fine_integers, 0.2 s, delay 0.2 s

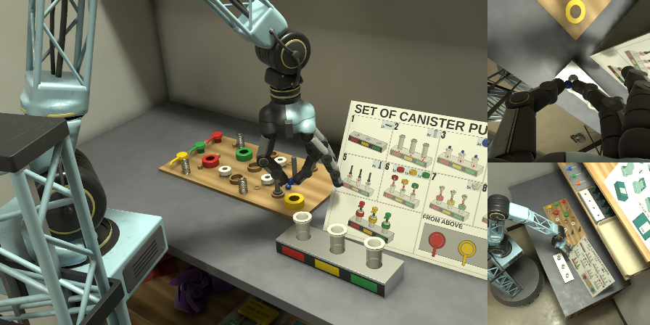R 403 -301 1018, 0 0 -100, 37 -93 0, 9, tips 0 -18 175, 30 95 177, 0 14 178, -30 95 176. Camera -602 -660 1637, 80 37 -48, 37 -92 -10
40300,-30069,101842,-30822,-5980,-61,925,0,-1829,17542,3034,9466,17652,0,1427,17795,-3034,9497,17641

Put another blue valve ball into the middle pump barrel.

35447,-38477,99172,-30912,-5572,84,0,0,-1180,17339,3034,9427,17670,0,239,17316,-3034,9458,17658
